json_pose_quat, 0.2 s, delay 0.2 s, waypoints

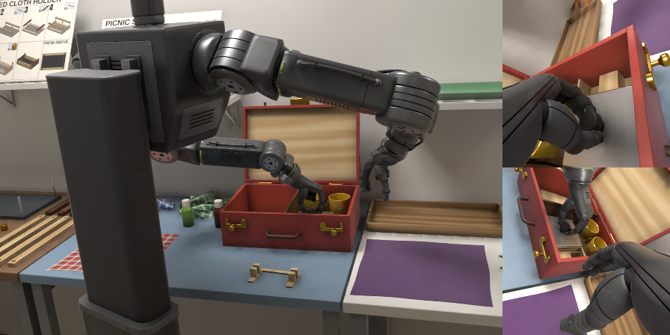R 459 -287 982, 0 0 -100, 47 88 0, 66, tips 13 0 104, 20 79 105, 5 78 106, -8 34 55, -18 33 50. L 481 -82 883, 0 0 -100, -81 59 0, 20, tips 13 -22 104, 20 -56 105, 5 -54 104, -9 -36 47, -18 -35 43. Base. Camera -725 -876 1468, 74 61 -29, 61 -78 -8
{"right": {"position": [0.459, -0.287, 0.982], "rotation": [0.002, -0.241, -0.971, 0.000], "gripper": 0.066, "thumb": [0.013, 0.000, 0.104], "index": [0.020, 0.079, 0.105], "middle": [0.005, 0.078, 0.106], "ring": [-0.008, 0.034, 0.055], "little": [-0.018, 0.033, 0.050]}, "left": {"position": [0.481, -0.082, 0.883], "rotation": [0.002, 0.454, -0.891, 0.000], "gripper": 0.020, "thumb": [0.013, -0.022, 0.104], "index": [0.020, -0.056, 0.105], "middle": [0.005, -0.054, 0.104], "ring": [-0.009, -0.036, 0.047], "little": [-0.018, -0.035, 0.043]}, "base": [0.000, 0.000, 0.000]}

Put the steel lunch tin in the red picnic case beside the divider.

{"right": {"rotation": [0.002, -0.247, -0.969, 0.002], "thumb": [0.012, 0.000, 0.104], "middle": [0.005, 0.079, 0.106], "ring": [-0.009, 0.034, 0.055]}, "left": {"position": [0.481, -0.082, 0.882], "rotation": [0.002, 0.454, -0.891, -0.001], "gripper": 0.056, "thumb": [0.012, 0.007, 0.104], "index": [0.014, -0.089, 0.104], "middle": [0.005, -0.036, 0.064], "ring": [-0.009, -0.034, 0.054], "little": [-0.019, -0.034, 0.048]}}
